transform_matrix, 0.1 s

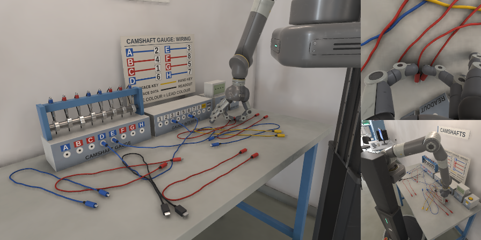R 274 -443 860, 7 1 -100, 97 22 7, 7, tips 0 -18 158, 30 111 168, 0 12 159, -30 108 169. Base. Camera 230 698 1255, 25 -91 -33, -97 -25 -4
matrix: -0.217 0.973 0.073 0.274 0.976 0.216 0.013 -0.443 -0.003 0.074 -0.997 0.860; gripper: 0.007; thumb: 0.000 -0.018 0.158; index: 0.030 0.111 0.168; middle: 0.000 0.012 0.159; ring: -0.030 0.108 0.169
base: 0.000 0.000 0.000

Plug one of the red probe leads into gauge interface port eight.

matrix: -0.216 0.974 0.068 0.274 0.976 0.216 0.011 -0.443 -0.004 0.068 -0.998 0.865; gripper: 0.029; thumb: 0.000 -0.027 0.158; index: 0.030 0.122 0.159; middle: 0.000 0.024 0.160; ring: -0.030 0.123 0.157
